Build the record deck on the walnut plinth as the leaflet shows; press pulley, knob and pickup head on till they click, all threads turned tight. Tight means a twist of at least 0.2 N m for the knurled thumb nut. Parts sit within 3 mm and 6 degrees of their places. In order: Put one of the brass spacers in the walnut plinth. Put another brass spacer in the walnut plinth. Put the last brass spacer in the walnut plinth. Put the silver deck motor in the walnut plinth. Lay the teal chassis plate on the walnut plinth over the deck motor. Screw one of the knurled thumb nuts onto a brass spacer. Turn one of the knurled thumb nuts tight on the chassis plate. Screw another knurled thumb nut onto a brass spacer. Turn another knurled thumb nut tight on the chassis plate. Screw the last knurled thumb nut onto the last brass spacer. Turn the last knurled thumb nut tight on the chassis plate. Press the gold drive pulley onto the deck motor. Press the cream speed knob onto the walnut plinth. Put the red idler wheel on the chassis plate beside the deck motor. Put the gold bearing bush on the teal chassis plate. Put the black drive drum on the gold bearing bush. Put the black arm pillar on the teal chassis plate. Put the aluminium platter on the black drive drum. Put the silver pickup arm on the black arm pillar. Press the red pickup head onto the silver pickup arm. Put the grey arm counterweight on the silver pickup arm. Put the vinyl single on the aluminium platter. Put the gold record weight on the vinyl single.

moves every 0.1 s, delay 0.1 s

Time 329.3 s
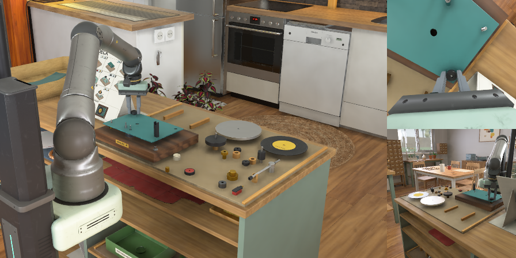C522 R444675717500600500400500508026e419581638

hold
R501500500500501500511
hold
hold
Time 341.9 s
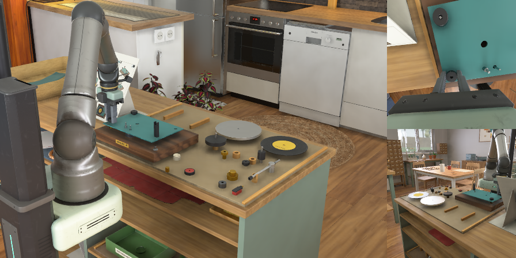C522 R424675695500600500554500416026e422563622

R500499500500554500500
R500499500500554500500
R500499500500554500500
R500499500500553500500
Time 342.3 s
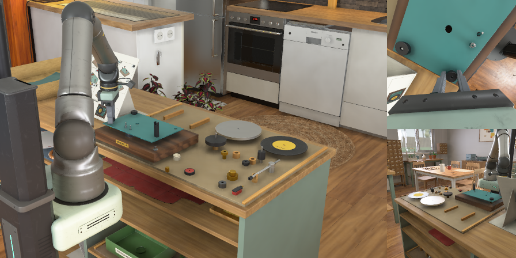C522 R424675695500600500473500404026e414563622

R500499500500553500500
R500499500500554500500
R500499501500554500500
R501499501500554500500
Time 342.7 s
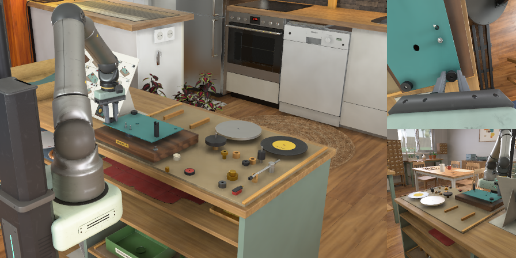C522 R424675694500600500411500455026e407565622

R501499501500550500500
R501499501500531500500
hold
hold
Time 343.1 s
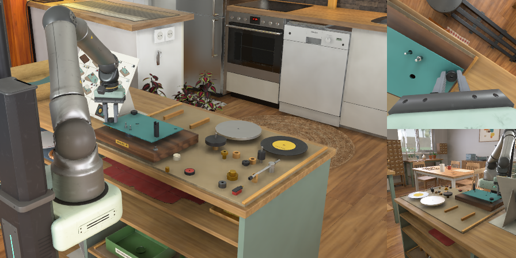C522 R424675694499600500401500513026e402567623

hold
R501499501501500499511
hold
R500500500500499500500
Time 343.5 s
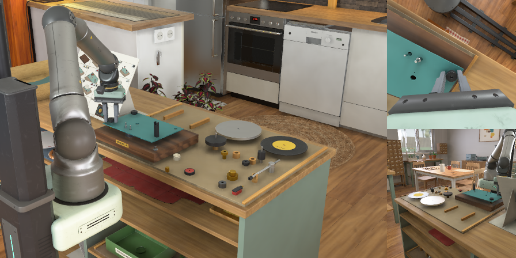C522 R424675695500600500401500513037e402566622

hold
R500500500500487500500
R499500500500465500500
R500500499499450500500
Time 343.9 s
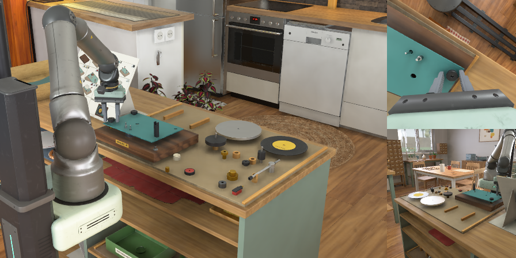C522 R424675695500600500400500497037e404566622

R501500499499446500500
R500500500500445500500
R500500500500445500500
R500500500500446500500
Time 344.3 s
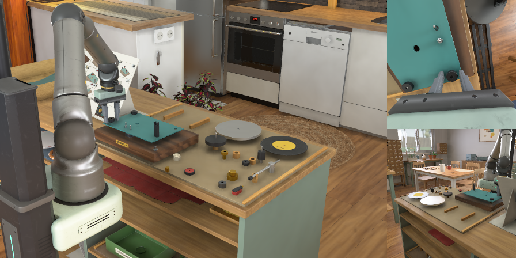C522 R424675695500600500436500423037e412564622

R500500500500446501500
R500500500500445501500
R500500500500445500500
R500500500500446500500
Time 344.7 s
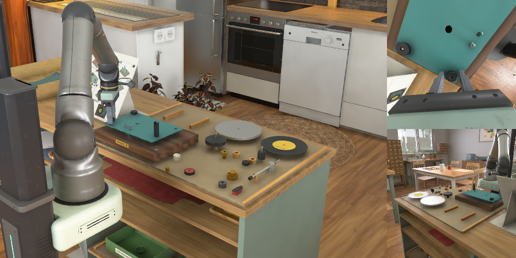C522 R424675695500600500515500401037e420563622

R500500500500446500500
R500500500500446500500
R500500500500446500500
R500501500499446500500
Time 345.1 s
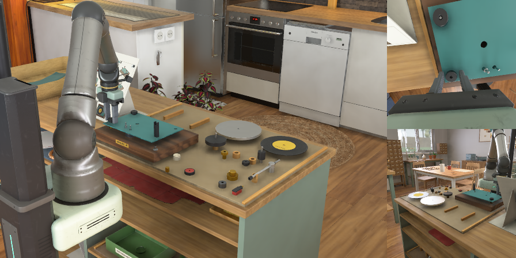C522 R424675695500600500584500445037e427563621

R500501500499445500500
R500500500500445500500
R500499500500446500500
R500500500500446500500
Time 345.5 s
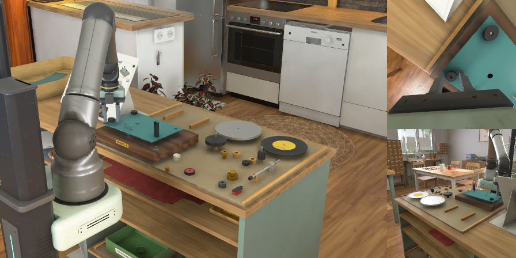C522 R424675695500600500599500517037e433564622

R500500500500445500500
R500500499500446500500
R500500500500446500500
R500500500500445500500
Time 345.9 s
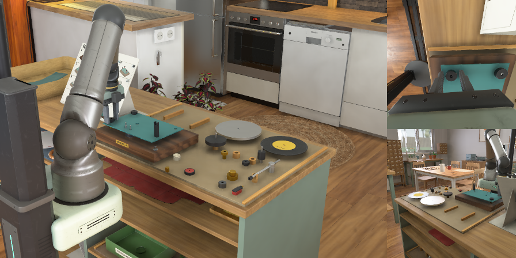C522 R424675695500600500544500590037e443566622

R500501500500446500500
R499501500500446500500
R500500500500445500500
R500500500500445501500
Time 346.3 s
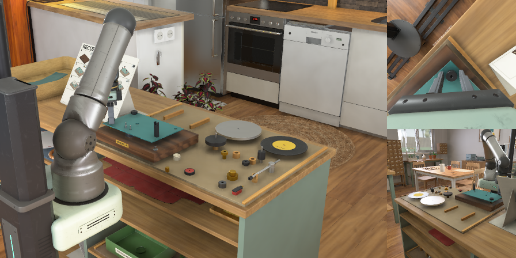C522 R424675695500600500471500596037e449568622

R500500500500446500500
R500500500500446500500
R499500500500445500500
R500500500500446500500
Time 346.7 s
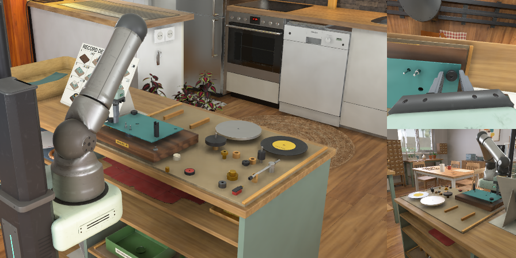C522 R424675695500600500405500532037e459574623

R500501499500446500500
R500501500500458500500
R500500500500481500500
hold
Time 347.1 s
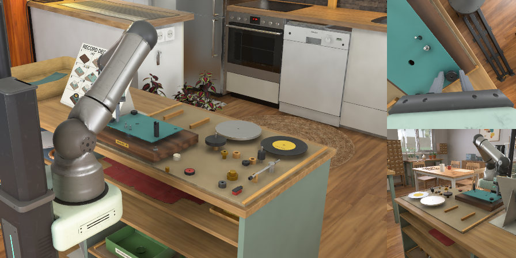C522 R424675695500600500406500467037e464577623

R500500500500500500500
hold
R500500500500500500480
hold
hold
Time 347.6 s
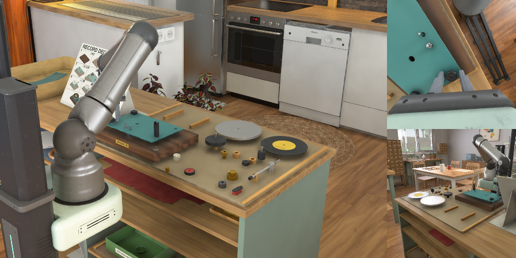C522 R424675695500600500407500463026e464578623

hold
R500500500500513500500
R500500500500535500500
R500500500500550500500
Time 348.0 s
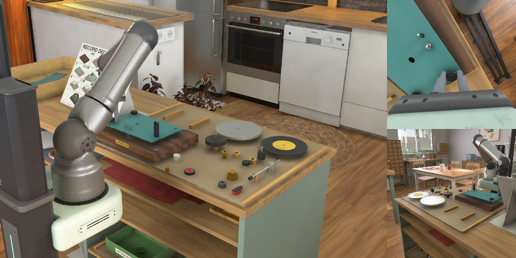C522 R424675695500600500402500478026e462576623

R500500500500554500500
R500500500500555500500
R501500500500555500500
R501500500500555500500
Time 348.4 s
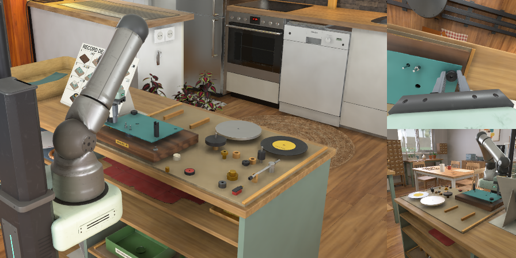C522 R424675695500600500419500558026e454570622

R501500500500555500500
R501500500500554500500
R501500500500554500500
R501500500500555500500
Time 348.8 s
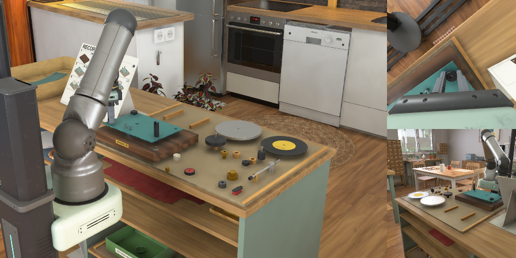C522 R424675695500600500479500598026e447568622

R501500500500555500500
R501500500500554499500
R501500500499555499500
R501499500500555500500
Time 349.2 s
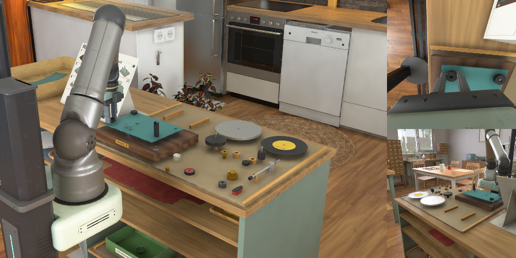C522 R424675695500600500568500573026e437564622

R501499500500555500500
R501499500500555500500
R501499500500554500500
R501499500500554500500
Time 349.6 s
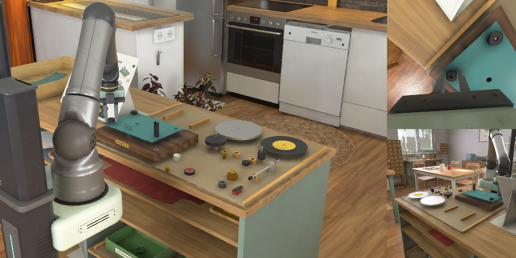C522 R424675695500600500600500497026e430563622

R501499500500555500500
R501499500500555500500
R501499500500554500500
R501499500500555500500
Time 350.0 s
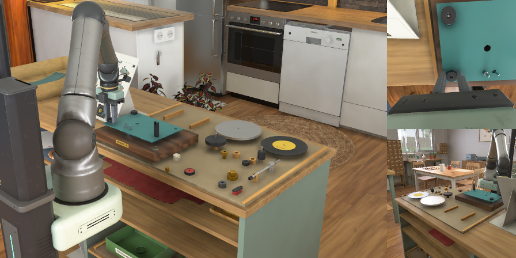C522 R424675695500600500564500423026e422563622

R501499500500555500500
R501499500500554500500
R501499500500554499500
R501499500500555499500
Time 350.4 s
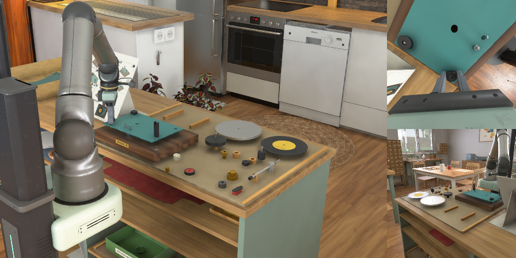C522 R424675695499600500484500401026e415563622

R501499500500555500500
R501499500500555500500
R501499500500554500500
R501499500500554500500
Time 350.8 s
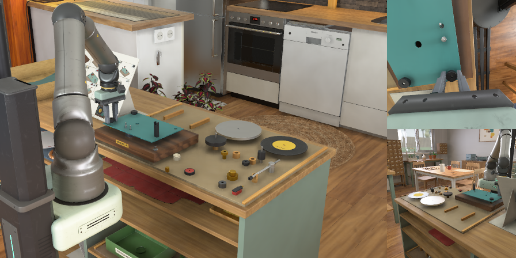C522 R424675695499600500415500447026e407565622

R501499500499555500500
R501499500499542499500
R501499500500519499500
hold
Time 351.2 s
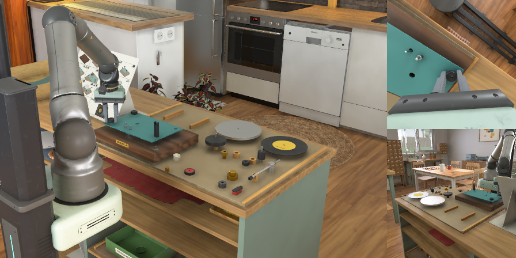C522 R424675695500600500401500513026e401567623

R501499500500501500500
hold
hold
R501499500500499500511
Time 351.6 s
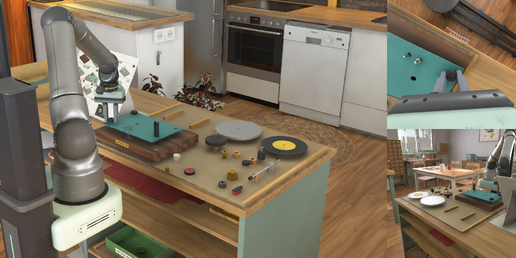C522 R424675695500600500401500515026e401567623

hold
hold
hold
R500500500500487500500
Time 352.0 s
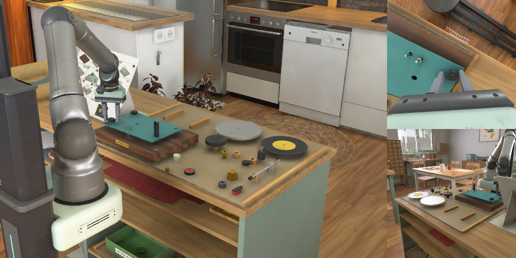C522 R424675695500600500401500515037e401567623

R500500500500465500500
R500500500500450500500
R500500500500445500500
R500500500500445500500
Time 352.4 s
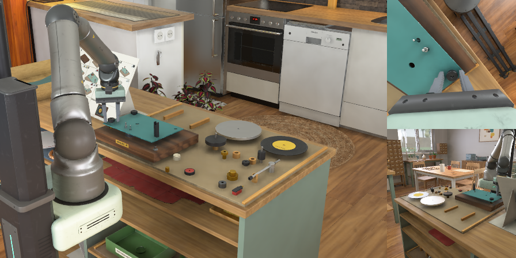C522 R424675695500600500409500459037e408565622

R500500500500446500500
R500500500500446500500
R500500500500445500500
R500500500500445500500
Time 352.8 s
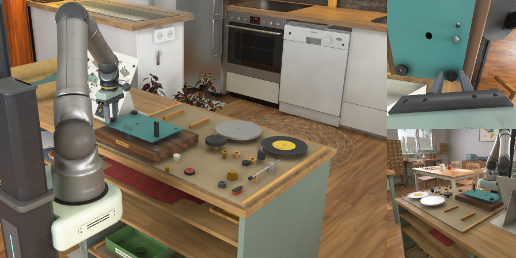C522 R425675695500600500461500408037e413564622

R499500500500445500500
R499500500500446500500
R500500500499446500500
R501500500499446500500
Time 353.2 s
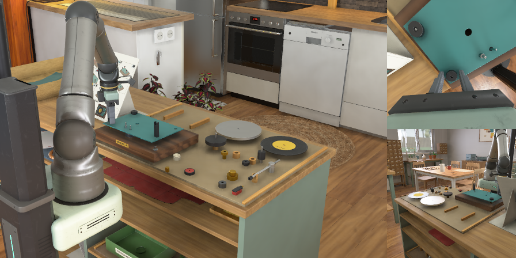C522 R424675695500600500544500410037e421563622

R500500500500445500500
R500500499500445500500
R500500500500446500500
R500501500500446500500
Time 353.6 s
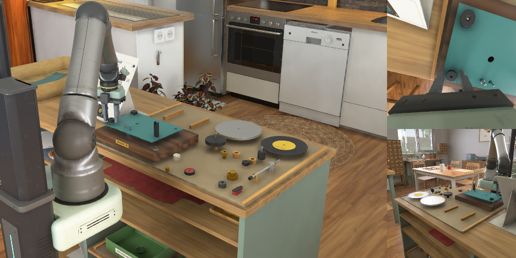C522 R424675695500600500599500484037e430563621

R500500500500445500500
R500500500499445500500
R500500500499446500500
R500500500500446500500
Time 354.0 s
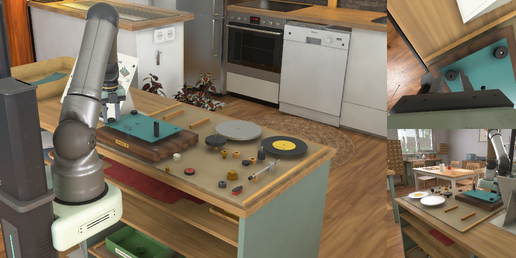C522 R424675695500600500584500555037e436564622

R500500500500446501500
R500500500500445500500
R500500500500445500500
R499500500500446500500
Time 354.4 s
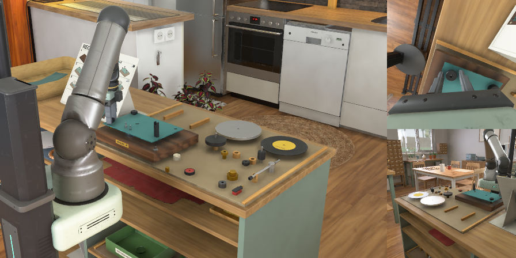C522 R424675695500600500504500600037e446567622

R500501500500446500500
R500501500500445500500
R500500500500445500500
R500500500500446500500
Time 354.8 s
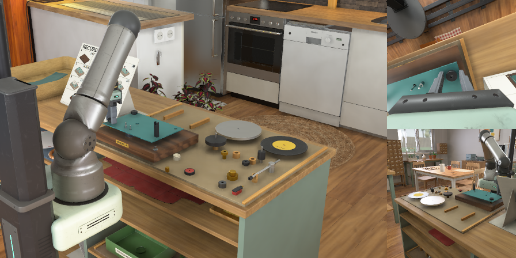C522 R424675695500600500427500569037e454571622

R500500500500446501500
R501500500500445501500
R500500500500445500500
R499500500500458500500
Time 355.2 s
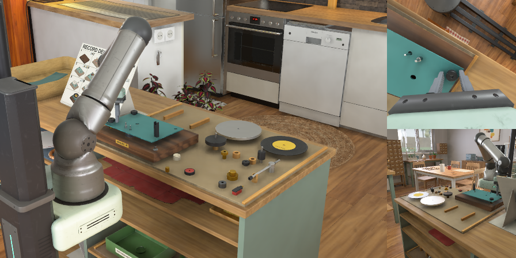C522 R425675695500600500400500491037e462576623

R500500500500481500500
hold
hold
R500501500500500500480
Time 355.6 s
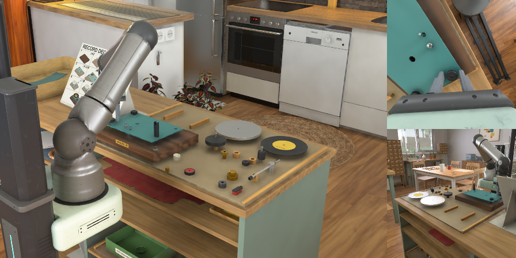C522 R424675695500600500407500464037e464577623

hold
R500500500
hold
R500500500500504500500
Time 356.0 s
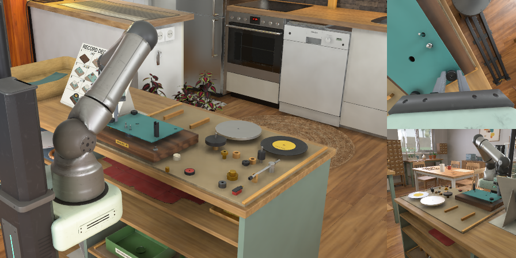C522 R424675695500600500407500464026e464577623

R500500500500524500500
R500500500500545500500
R500500500500553500500
R500500500500554500500
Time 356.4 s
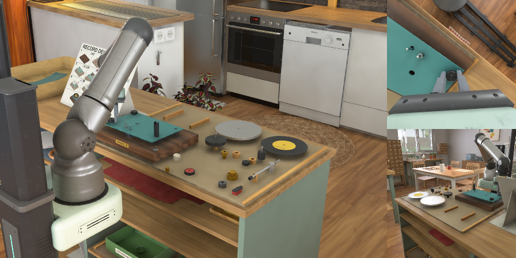C522 R424675695500600500402500520026e458573622

R500500500500555500500
R501500500500555500500
R501500500500555500500
R501500500499555500500
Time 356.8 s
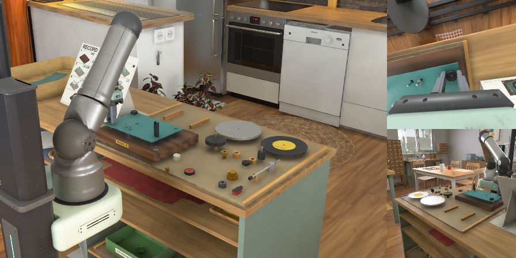C522 R424675695499600500451499587026e450569622

R501500500499554500500
R501500500500554499500
R501500500500555499500
R501500500499555499500
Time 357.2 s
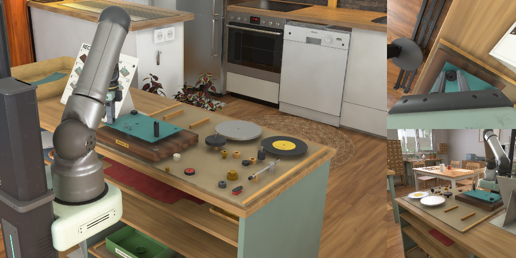C522 R424675695500600501533500594026e442565622

R501500500499554500500
R501499500500555500500
R501499500500555499500
R501499500500555499500
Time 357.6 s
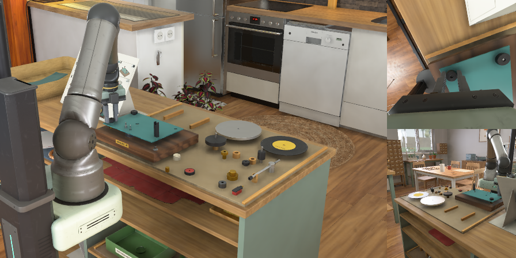C522 R424675695500600500593500537026e434564622

R501499500500555500500
R501499500500554500500
R501499500500554500500
R501499500500555500500
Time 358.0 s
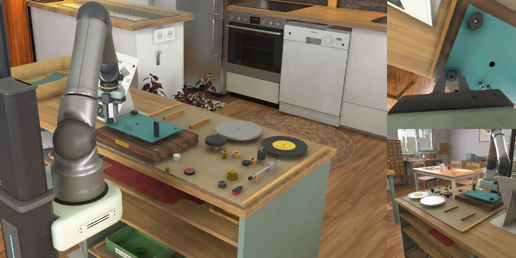C522 R424675695500600500589500455026e426563622

R501499500500555500500
R501499500500554499500
R501499500500554499500
R501499500500555500500
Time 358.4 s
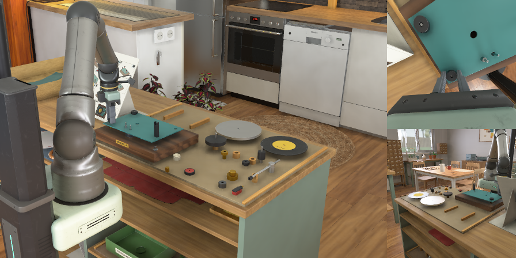C522 R424675695500600500525500403026e419563622

R501499500500555500500
R501499500500555499500
R501499500500555499500
R501499500500554500500
